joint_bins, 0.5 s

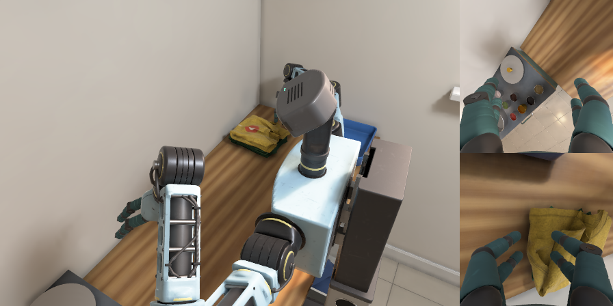R joints 76 82 -88 41 116 -95 -129, 347 -642 71, 4 39 -92, 5 92 39, 45, tips 18 -31 131, 19 30 131, -19 31 131, -19 -31 131. L joints 171 81 -108 127 120 -115 85, 298 310 402, 42 3 -91, -75 -56 -37, 112, tips 19 66 131, 19 -66 131, -19 -66 131, -19 67 131. Torso joints 623. Base. Camera -82 653 987, 37 -68 -63, -89 -45 -4

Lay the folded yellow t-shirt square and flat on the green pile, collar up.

120 136 126 140 136 138 127 104 128 128 128 128 128 128 128 128 128 128 128 128 128 128 128 128 128 128 128 255 128 128 128 128 128 128 128 128 128 128 128 128 128 128 128 128
